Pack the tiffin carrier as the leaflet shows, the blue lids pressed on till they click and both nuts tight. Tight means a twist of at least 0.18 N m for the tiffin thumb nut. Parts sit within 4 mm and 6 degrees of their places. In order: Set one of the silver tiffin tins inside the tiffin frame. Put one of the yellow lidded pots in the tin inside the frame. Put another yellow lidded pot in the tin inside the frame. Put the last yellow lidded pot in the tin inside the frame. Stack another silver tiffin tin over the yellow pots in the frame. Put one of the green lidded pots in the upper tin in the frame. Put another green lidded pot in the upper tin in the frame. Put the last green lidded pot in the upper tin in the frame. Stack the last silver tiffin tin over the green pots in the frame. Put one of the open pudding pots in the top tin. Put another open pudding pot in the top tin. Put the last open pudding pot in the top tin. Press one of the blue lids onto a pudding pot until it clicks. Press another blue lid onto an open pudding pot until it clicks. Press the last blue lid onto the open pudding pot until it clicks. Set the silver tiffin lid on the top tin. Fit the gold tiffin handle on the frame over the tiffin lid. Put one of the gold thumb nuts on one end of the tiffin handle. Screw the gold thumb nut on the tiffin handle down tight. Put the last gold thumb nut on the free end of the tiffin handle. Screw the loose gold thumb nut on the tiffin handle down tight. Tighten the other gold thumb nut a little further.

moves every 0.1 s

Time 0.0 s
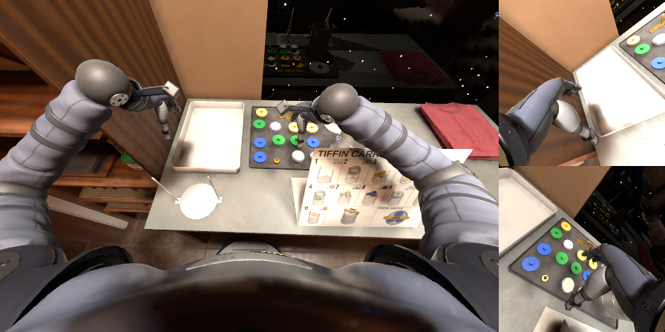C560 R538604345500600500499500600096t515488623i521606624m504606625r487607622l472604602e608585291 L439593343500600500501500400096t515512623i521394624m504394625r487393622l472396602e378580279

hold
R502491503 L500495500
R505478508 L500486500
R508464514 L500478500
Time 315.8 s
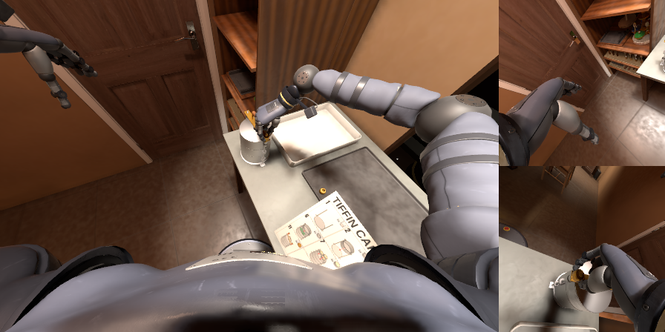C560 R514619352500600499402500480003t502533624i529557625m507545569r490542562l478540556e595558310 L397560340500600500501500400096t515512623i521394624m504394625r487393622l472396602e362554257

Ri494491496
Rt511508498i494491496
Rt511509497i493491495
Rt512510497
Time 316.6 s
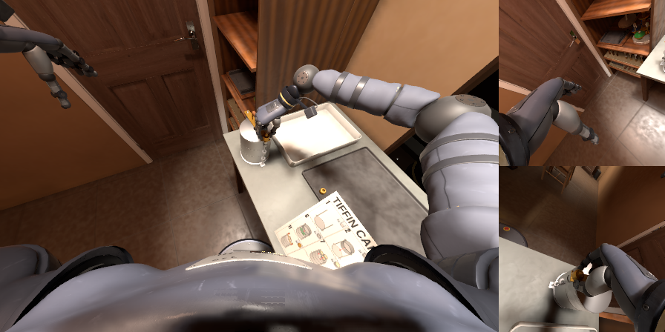C560 R513619352500600499402500480011t515528625i517563625m507545569r490542562l478540556e595558310 L398560340500600500501500400096t515512623i521394624m504394625r487393622l472396602e362554257

Rt501497499i499503499
Rt500495500i500505500
Rt498497500i503503500
Rt492499500i507501500
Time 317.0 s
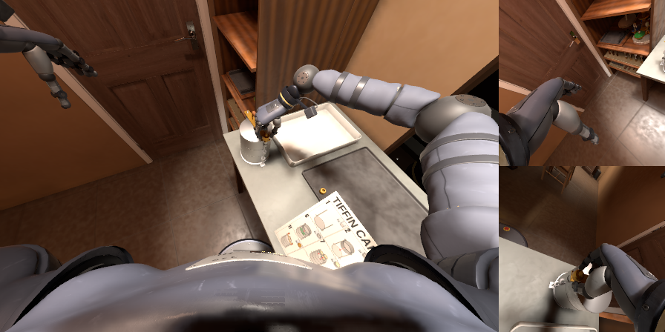C560 R513619352500600499402500480018t515524624i516567625m507545569r490542562l478540556e595558310 L398560340500600500501500400096t515512623i521394624m504394625r487393622l472396602e362554257

Rt487504500i513496500
Rt485507500i513494500
Rt491508500i508493500
Rt500510500i501491499
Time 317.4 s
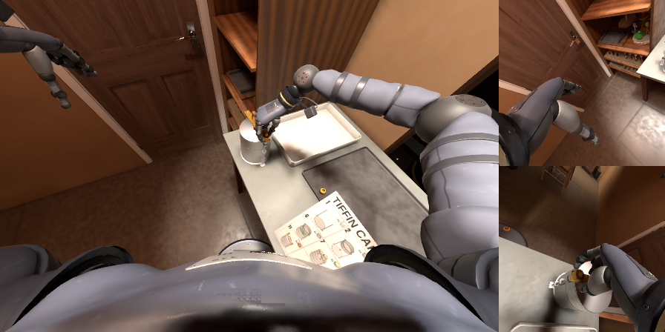C560 R514619352500600499402500480010t500529625i531562625m507545569r490542562l478540556e595558310 L398560340500600500501500400096t515512623i521394624m504394625r487393622l472396602e362554257

Rt508512499i495488497
Rt510512498i493487496
Rt511507499i494490497
Ri494491497
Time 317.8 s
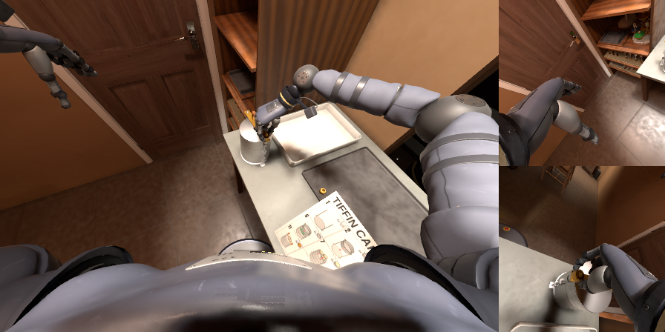C560 R513619352500600499402500480004t503533624i529558625m507545569r490542562l478540556e595558310 L398560340500600500501500400096t515512623i521394624m504394625r487393622l472396602e362554257

Rt511507498i494491496
Rt511508498i493491496
Rt512509497i493491495
Rt512510497i493490496
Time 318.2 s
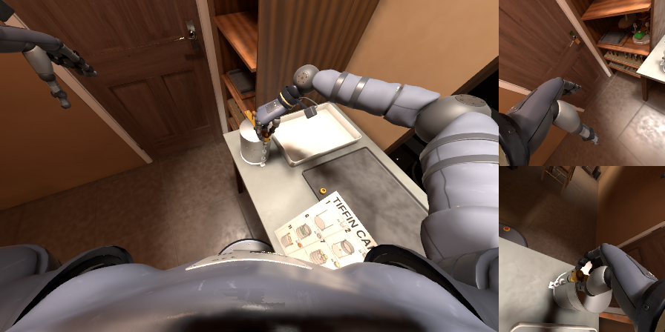C560 R513619352500600499402500480009t508529624i522561625m507545569r490542562l478540556e595558310 L398560340500600500501500400096t515512623i521394624m504394625r487393622l472396602e362554257

Rt512511497i495489496
Rt510513496i496488496
hold
Rt503499500i498502500
